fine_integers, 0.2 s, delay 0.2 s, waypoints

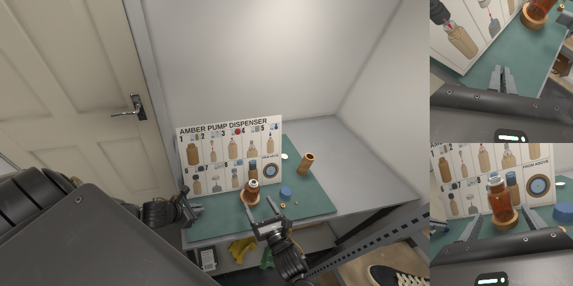R 476 88 81, 64 76 -12, 76 -65 0, 84. L 355 268 42, 66 -26 -71, -37 -93 0, 7. Base. Head 33 46. Camera 118 44 738, 58 38 -72, 55 -84 0
47605,8785,8107,-18259,-8460,-16114,8374,35498,26824,4195,27296,-5197,11300,652,0,0,0,5781,8008

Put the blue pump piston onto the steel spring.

47582,8795,8139,-18335,-8482,-16036,8374,37213,26328,8657,27298,-5198,11295,0,12,2,0,5774,8006
